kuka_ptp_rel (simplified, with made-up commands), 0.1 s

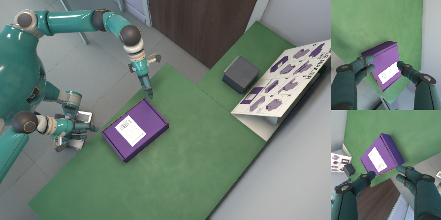R joints 148 91 -81 128 -83 76 52, 495 -178 188, 54 20 -82, -77 -28 -57, 45, tips 0 -32 145, 12 31 147, -12 31 147. L joints 116 42 -34 70 -101 93 -8, 676 33 171, 30 -47 -83, 44 -70 56, 48, tips 0 33 146, 12 -32 147, -12 -32 147. Torso joints 302. Base. Camera 864 -358 1159, -10 31 -95, 98 20 -4

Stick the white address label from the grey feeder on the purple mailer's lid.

END
